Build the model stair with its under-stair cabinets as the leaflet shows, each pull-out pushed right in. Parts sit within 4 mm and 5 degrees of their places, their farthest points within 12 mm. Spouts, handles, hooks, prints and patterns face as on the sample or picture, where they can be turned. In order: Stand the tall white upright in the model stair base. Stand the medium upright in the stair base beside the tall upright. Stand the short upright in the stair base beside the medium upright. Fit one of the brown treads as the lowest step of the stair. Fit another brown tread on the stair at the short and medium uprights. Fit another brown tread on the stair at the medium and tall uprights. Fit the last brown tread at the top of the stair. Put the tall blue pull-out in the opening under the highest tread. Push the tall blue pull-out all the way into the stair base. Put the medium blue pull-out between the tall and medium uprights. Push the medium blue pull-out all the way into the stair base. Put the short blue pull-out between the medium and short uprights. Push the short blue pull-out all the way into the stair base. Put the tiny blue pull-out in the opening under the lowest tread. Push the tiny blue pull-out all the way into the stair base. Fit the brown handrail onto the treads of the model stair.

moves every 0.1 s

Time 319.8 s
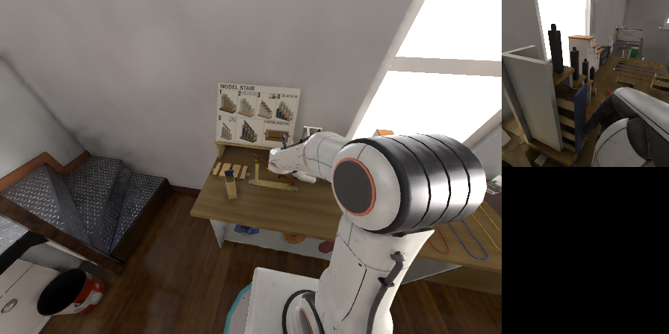C545 R560657399502585553600499497036t521527677i521606678m509561605r486557593l470555584e539539282

R504500516
R505499516
R505499515
R504499513
R502499511
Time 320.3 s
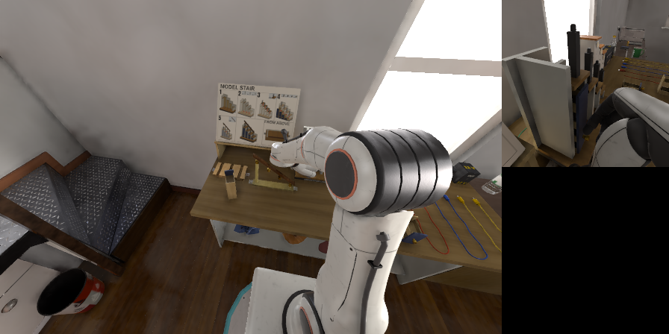C545 R562657407502585553600499497035t521527677i521606678m509561605r486557594l470555584e539541289

R502499510
Ri502501500
R501499506
hold
hold
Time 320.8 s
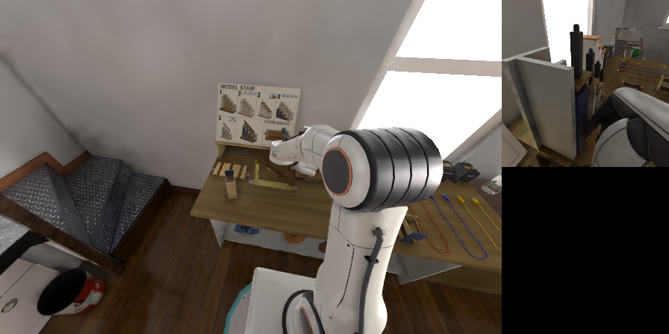C545 R563657408503585553600499495035t521527677i520604677m509561605r486557594l470555584e539542291

R502499502i503503501
R503499499i504503501
R504499498i504504501
R505498500
R504498503i502505501
